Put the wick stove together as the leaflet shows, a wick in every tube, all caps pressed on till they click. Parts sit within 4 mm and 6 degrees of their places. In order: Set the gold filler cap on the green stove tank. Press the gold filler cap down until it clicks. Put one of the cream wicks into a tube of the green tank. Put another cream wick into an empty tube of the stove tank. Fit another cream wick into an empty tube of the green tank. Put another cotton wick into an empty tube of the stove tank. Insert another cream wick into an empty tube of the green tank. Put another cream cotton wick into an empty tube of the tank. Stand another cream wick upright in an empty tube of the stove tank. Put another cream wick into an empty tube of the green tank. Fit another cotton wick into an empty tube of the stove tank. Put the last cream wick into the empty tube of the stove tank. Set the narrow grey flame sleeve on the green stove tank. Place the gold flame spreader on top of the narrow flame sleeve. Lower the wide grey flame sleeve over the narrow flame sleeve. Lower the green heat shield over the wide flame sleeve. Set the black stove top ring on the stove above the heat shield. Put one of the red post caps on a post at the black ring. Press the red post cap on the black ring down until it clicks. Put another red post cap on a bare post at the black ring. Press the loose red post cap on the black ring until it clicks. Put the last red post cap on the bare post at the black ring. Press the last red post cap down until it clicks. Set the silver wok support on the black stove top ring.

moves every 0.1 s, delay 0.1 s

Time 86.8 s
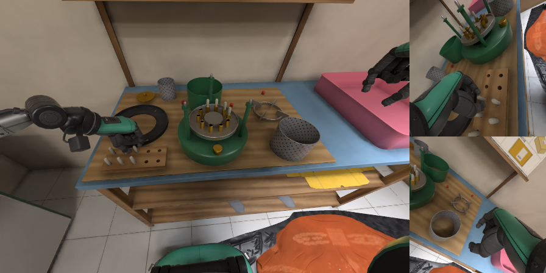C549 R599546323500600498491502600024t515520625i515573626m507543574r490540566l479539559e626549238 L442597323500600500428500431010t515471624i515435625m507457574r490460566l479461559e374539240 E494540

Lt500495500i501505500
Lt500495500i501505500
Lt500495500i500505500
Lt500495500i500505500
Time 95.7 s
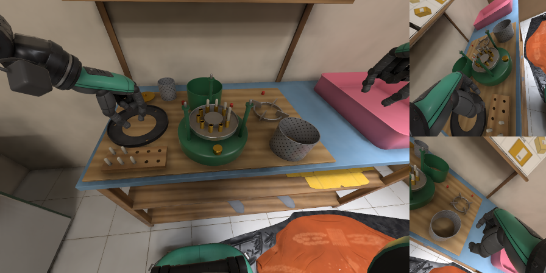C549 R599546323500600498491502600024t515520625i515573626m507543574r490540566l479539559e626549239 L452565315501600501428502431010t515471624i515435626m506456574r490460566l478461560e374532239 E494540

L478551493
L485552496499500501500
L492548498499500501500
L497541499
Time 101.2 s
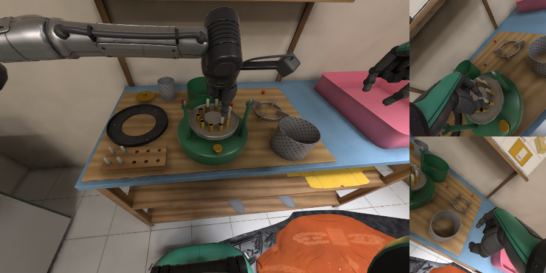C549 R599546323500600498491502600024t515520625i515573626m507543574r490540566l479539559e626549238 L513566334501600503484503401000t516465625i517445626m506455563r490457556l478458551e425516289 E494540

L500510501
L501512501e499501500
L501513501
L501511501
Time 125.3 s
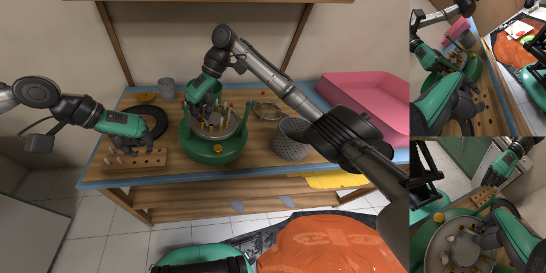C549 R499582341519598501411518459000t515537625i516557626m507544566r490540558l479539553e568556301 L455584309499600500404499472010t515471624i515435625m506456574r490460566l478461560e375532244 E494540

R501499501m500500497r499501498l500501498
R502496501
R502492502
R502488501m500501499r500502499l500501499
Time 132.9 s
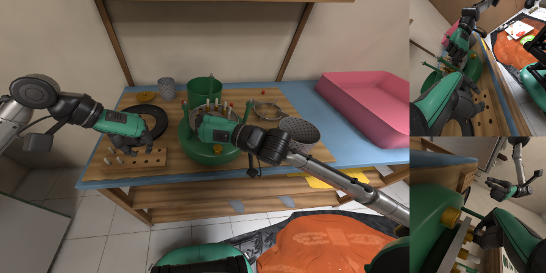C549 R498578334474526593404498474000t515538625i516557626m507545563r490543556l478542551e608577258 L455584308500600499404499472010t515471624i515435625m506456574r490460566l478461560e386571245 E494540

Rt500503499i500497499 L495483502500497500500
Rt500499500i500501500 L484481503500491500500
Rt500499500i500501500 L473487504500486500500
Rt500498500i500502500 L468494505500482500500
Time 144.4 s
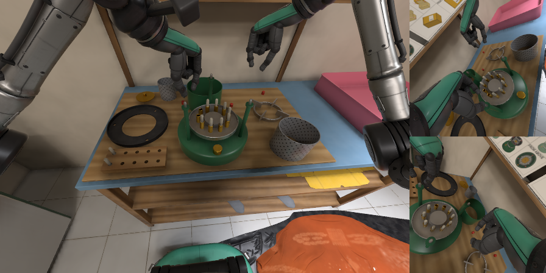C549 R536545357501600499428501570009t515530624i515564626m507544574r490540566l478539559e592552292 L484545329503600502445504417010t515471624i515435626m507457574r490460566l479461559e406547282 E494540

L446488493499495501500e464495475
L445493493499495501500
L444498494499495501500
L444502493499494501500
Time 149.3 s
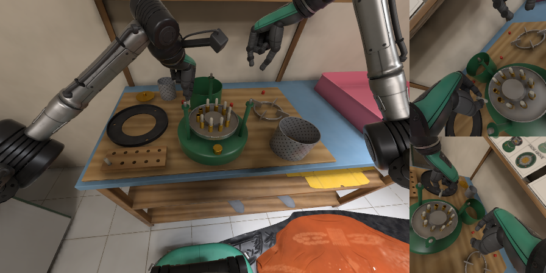C549 R536544357501600499428501570009t515530624i515564626m507544574r490540566l478539559e592552292 L492562349500600499484499401000t515465624i516445625m507455563r490458556l478458551e422554288 E494540

L518509508
L507509504
L503506502
hold
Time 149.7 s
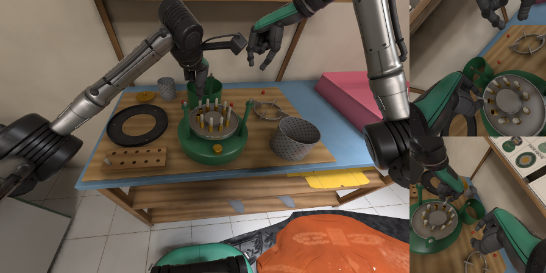C549 R536544357501600499428501570009t515530624i515564626m507544574r490540566l478539559e592552292 L496565351500600500484500401000t515465624i516445625m507455563r490458556l478458551e426554289 E494540

hold
hold
hold
L501504502499500500500
L502507503499500499500
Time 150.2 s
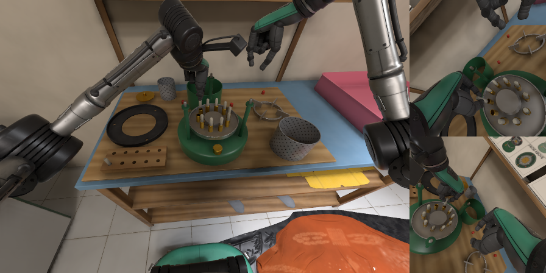C549 R536544357501600499428501570009t515530624i515564626m507544574r490540566l478539559e592552292 L496566351500600500485500401000t515465624i516445625m507455563r490458556l478458551e426554289 E494540

L502509503
L501508502
L500510501
L501511501
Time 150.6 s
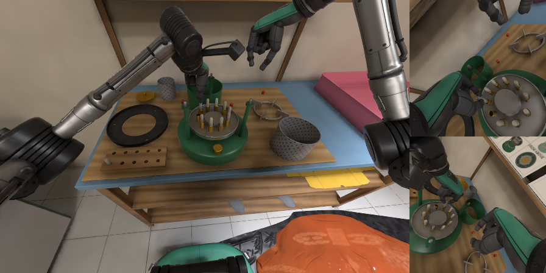C549 R536544357501600499428501570009t515530624i515564626m507544574r490540566l478539559e592552292 L497569352501600499484499401000t515465624i516445625m507455563r490458556l478458551e426556288 E494540

L501513501
L501512501
L501510500
L501506501
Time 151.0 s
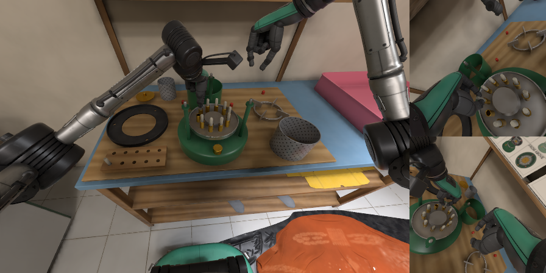C549 R536544357501600499428501570009t515530624i515564626m507544574r490540566l478539559e592552292 L497574352501600499485499401000t515465624i516445625m507455563r490458556l478458551e425558287 E494540

L501504501
hold
hold
hold
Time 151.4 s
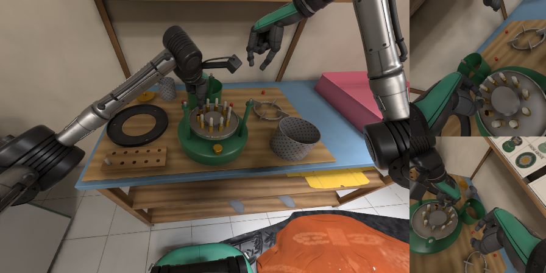C549 R536544357501600499428501570009t515530624i515564626m507544574r490540566l478539559e592552292 L497575352501600499485499401000t515465624i516445625m507455563r490458556l478458551e425559287 E494540

Lt500494498i501506498
L501501501t500498500i500502500
Lt500501500i500499500
Li500499500
Lt500502500i500498500
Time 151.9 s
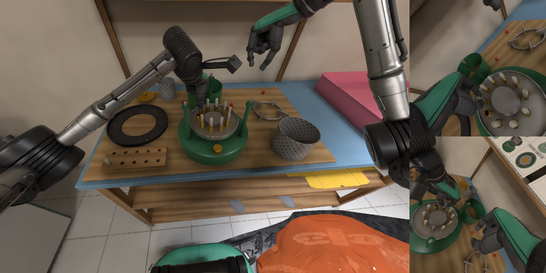C549 R536544357501600499428501570009t515530624i515564626m507544574r490540566l478539559e592552292 L497575352501600499485499401002t515466624i516444626m507455563r490458556l478458551e425559287 E494540

Lt500502500i499498500
Lt500505500i499494499m500500502r500501501l500501501
Li499493499m500502504r500501504l500501504
Lt500502500i499494500m500501507l500501503
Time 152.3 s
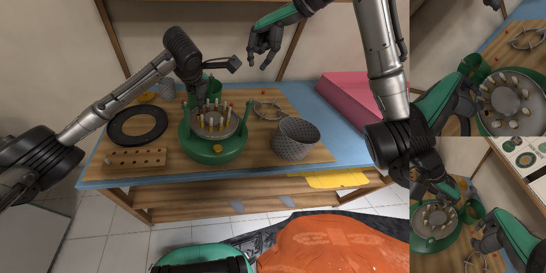C549 R536544357501600499428501570009t515530624i515564626m507544574r490540566l478539559e592552292 L497575352501600499485499401008t515470624i515439625m507456565r490459558l478459553e425559287 E494540

Lm500500504r500501507l501501506
L501499500t500500501m499500503
L501492500m499500502r500501505
L499483500500501500500r500500502l500500502
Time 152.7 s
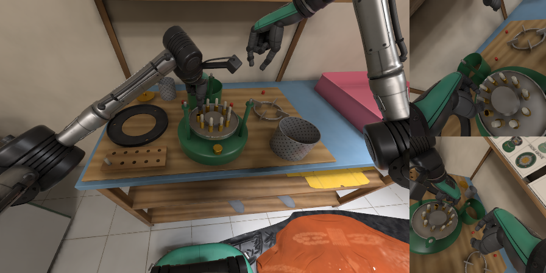C549 R536544357501600499428501570009t515530624i515564626m507544574r490540566l478539559e592552292 L497574352501600499485499401010t515471625i515435626m506457570r490460565l479460558e425559287 E494540

L493472497500505500500m500500502e493485503
L485465492499509500500m500500502
L471463484500512500500m500500502
L461470477500515500500m500500502
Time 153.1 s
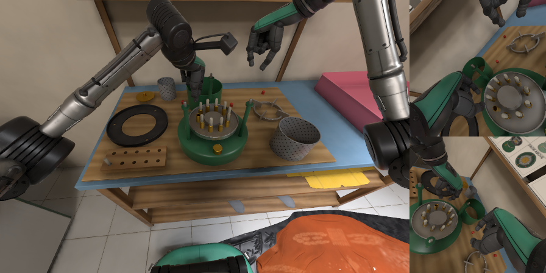C549 R536544357501600499428501570009t515530624i515564626m507544574r490540566l478539559e592552292 L490561348501600499474499403010t515471625i515435626m506457572r490460566l479460559e419554287 E494540

L453479473500517500500m500500502
L450486472499518500500m500499502
L449492471499519500500
L449496471499520501500
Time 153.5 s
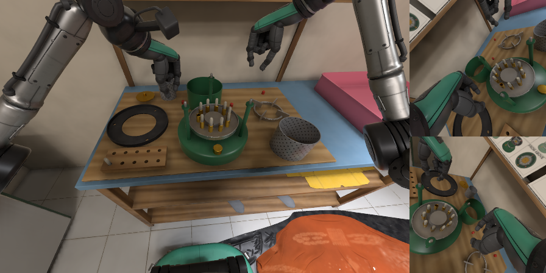C549 R536544357501600499428501570009t515530624i515564626m507544574r490540566l478539559e592552292 L471554337501600499452500412010t515471625i515435626m506457574r490460566l479460559e403555277 E494540

L449500470499521501500
L449503471499521500500
L449507471499521500500
L450513472499521500500
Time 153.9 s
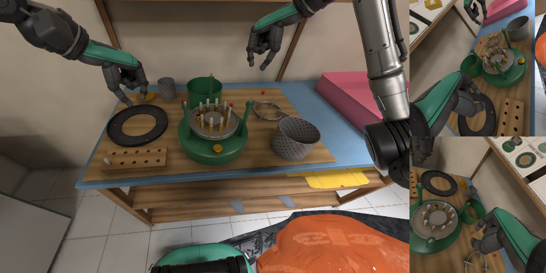C549 R536544357501600499428501570009t515530624i515564626m507544574r490540566l478539559e592552292 L451555325501600500429500429010t515471625i515435626m506456574r490460566l479460559e388557261 E494540

L452521473499521500500
L455528474499520500500
L460537477499519500500
L467545481499519500500
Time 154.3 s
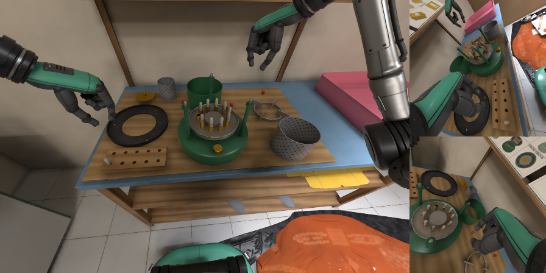C549 R536544357501600499428501570009t515530624i515564626m507544574r490540566l478539559e592552292 L433565315501600500413501451010t515471625i515435626m506456574r490460566l479460559e378558241 E494540

L475552486499518500500
L483555491500516501500
L490553495500512501500
L496546498500509501500
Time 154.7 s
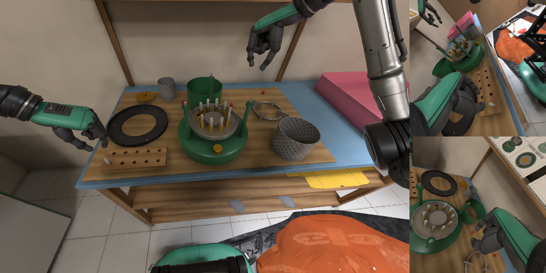C549 R536544357501600499428501570009t515530624i515564626m507544574r490540566l478539559e592552292 L424586310501600499404501471010t515471625i515435626m506456574r490460566l479460559e377560230 E494540

L499534499
L500523500500502500500
L500512501
L501505501
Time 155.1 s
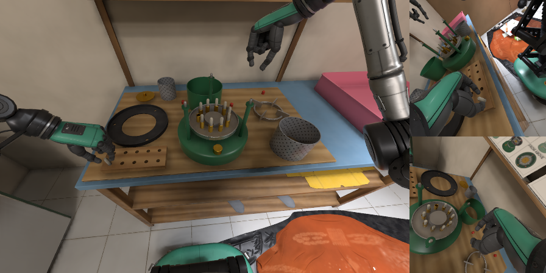C549 R536544357501600499428501570009t515530624i515564626m507544574r490540566l478539559e592552292 L424596310501600499403501476010t515471625i515435626m506456574r490460566l479460559e378563229 E494540

L501501501
hold
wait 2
L501499502t500494500i501505500
L501499503
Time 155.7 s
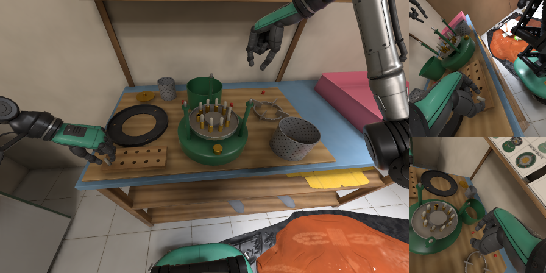C549 R536544357501600499428501570009t515530624i515564626m507544574r490540566l478539559e592552292 L424597310501600499403500476009t515470625i515436626m506456574r490460566l479460559e378563229 E494540

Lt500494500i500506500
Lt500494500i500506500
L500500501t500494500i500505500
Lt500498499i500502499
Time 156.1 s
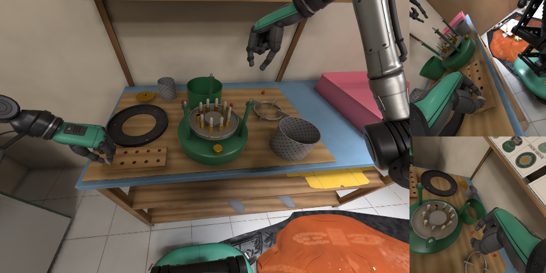C549 R536544357501600499428501570009t515530624i515564626m507544574r490540566l478539559e592552292 L424596310501600499403500476000t515463625i516442626m506456575r490460566l479460559e378563230 E494540

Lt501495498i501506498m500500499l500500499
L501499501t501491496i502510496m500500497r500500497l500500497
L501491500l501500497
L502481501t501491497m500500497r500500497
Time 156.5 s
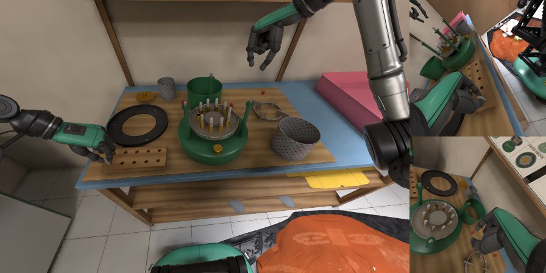C549 R536544357501600499428501570009t515530624i515564626m507544574r490540566l478539559e592552292 L424595310501600499403501476000t515463624i516443625m506456572r490460563l479460557e378563230 E494540

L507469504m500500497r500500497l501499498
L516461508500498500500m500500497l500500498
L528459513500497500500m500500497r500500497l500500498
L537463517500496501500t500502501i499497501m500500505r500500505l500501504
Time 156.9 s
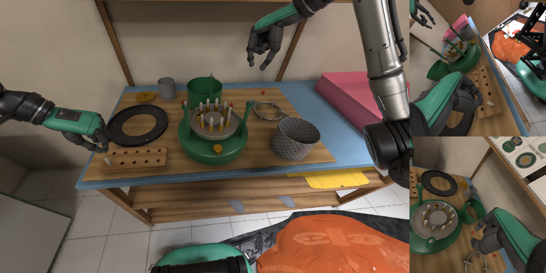C549 R536544357501600499428501570009t515530624i515564626m507544574r490540566l478539559e592552292 L429581313501600500404501474000t515459623i517447624m506456569r490460560l479460555e379562237 E494540

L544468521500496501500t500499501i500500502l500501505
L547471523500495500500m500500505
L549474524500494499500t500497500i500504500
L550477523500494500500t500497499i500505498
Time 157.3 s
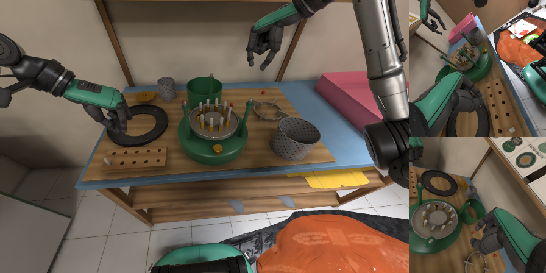C549 R536544357501600499428501570009t515530624i515564626m507544574r490540566l478539559e592552292 L447569321500600499405500467000t515459624i517446626m506456574r490460566l479461560e387564256 E494540

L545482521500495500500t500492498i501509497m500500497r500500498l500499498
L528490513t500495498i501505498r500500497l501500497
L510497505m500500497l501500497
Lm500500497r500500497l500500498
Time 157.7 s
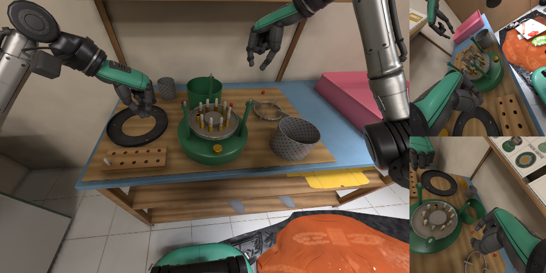C549 R536544357501600499428501570009t515530624i515564626m507544574r490540566l478539559e592552292 L459564326500600499407499463000t515459624i517448625m506456571r490460563l479461557e394563266 E494540

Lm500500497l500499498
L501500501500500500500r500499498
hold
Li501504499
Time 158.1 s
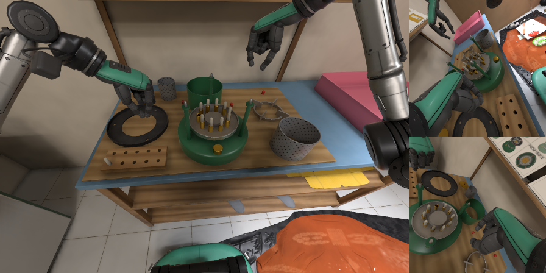C549 R536544357501600499428501570009t515530624i515564626m507544574r490540566l478539559e592552292 L459564327500600499407500463000t515459624i517447625m506456569r490459561l479460555e395563266 E494540

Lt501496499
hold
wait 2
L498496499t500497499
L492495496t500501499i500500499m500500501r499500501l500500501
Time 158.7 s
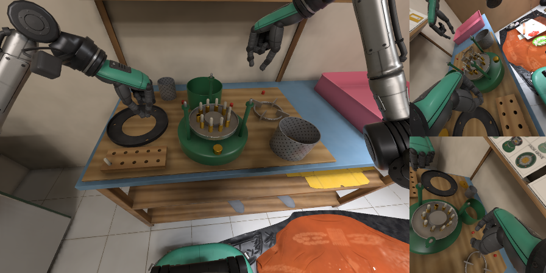C549 R536544357501600499428501570009t515530624i515564626m507544574r490540566l478539559e592552292 L458564326500600499407500463000t515459624i517447626m506456568r490459561l479460555e394563266 E494540

L480505491500502500500t500508500i499493500m500500504r500500502l500500502
L470520486500503500500t500512500i498488500m500500505r500501505l500500503
L464530483500504500500i498489500m500500505r500501503l500500502
L463532482500505500500i499493500m500500502r500500502l500500502
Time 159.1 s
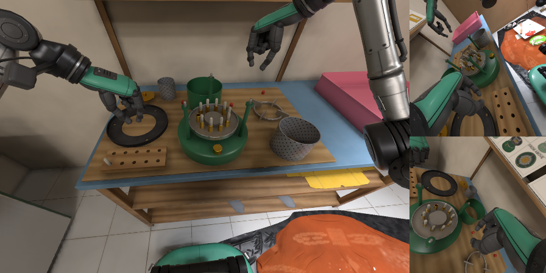C549 R536544357501600499428501570009t515530624i515564626m507544574r490540566l478539559e592552292 L448570321500600499406500466007t515469624i516438625m506456573r490460565l479460558e388564256 E494540

L463533483500505500500r500500501
L463534483499505501500l500501501
L464534483499505501500
L466534484500505500500
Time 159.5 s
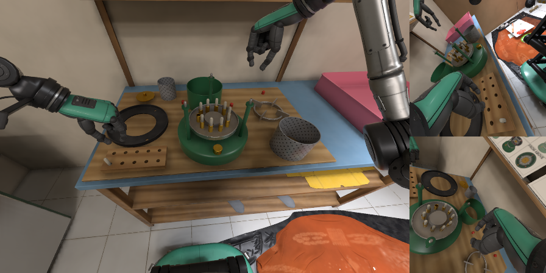C549 R536544357501600499428501570009t515530624i515564626m507544574r490540566l478539559e592552292 L433583314500600499404500473011t515471624i515435625m506456574r490460566l478461559e380564239 E494540

L472531487500503500500l501500501
L479526490
L489520495499501501500
L497516499
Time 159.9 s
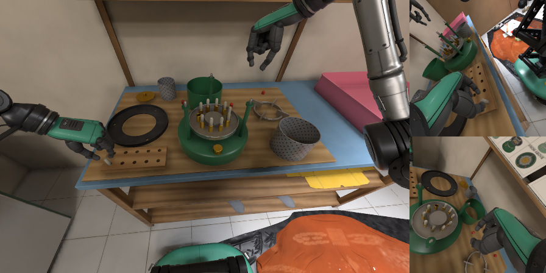C549 R536544357501600499428501570009t515530624i515564626m507544574r490540566l478539559e592552292 L424594310500600500403500476011t515471624i515435625m506456574r490460566l479461560e377561229 E494540

L501510501
L501505501
hold
hold
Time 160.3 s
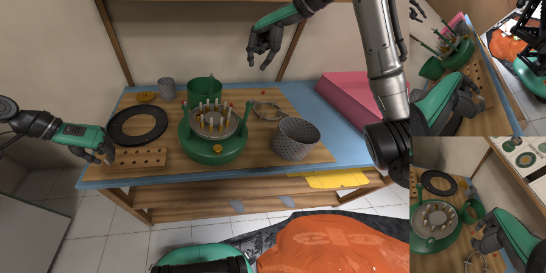C549 R536544357501600499428501570009t515530624i515564626m507544574r490540566l478539559e592552292 L423597310500600499403500476011t515471624i515435625m506456574r490460566l479461560e377562229 E494540

hold
L501500502t500496500i500504500
L501501503
L501501503t500496500i500504500
Lt500497500i501504500
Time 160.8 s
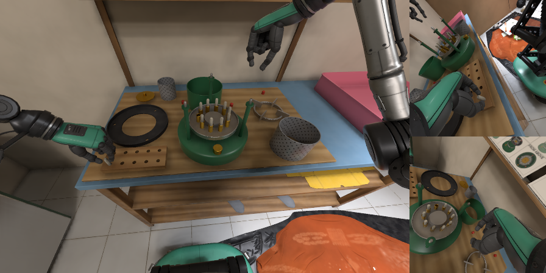C549 R536544357501600499428501570009t515530624i515564626m507544574r490540566l478539559e592552292 L423597310500600499403500476006t515468624i515439625m506456574r490460566l479461560e378563230 E494540

Lt500497500i501504500
Lt500497500i501504500
Lt500497500i500504500
Lt500498500i500502500
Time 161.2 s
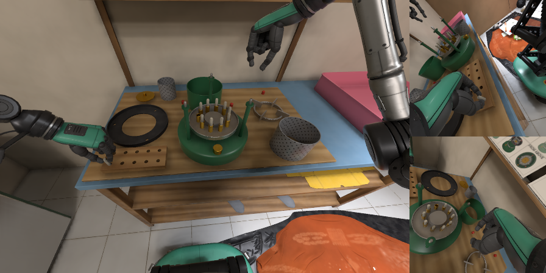C549 R536544357501600499428501570009t515530624i515564626m507544574r490540566l478539559e592552292 L423597310500600499403500476001t515465624i516442626m506456574r490460566l479461560e378563230 E494540

Lt500497499i500504498l500500499
Lt500493498i501509497m500500497r500500497l500500497
Lt500492497
Lm500500497r500500497
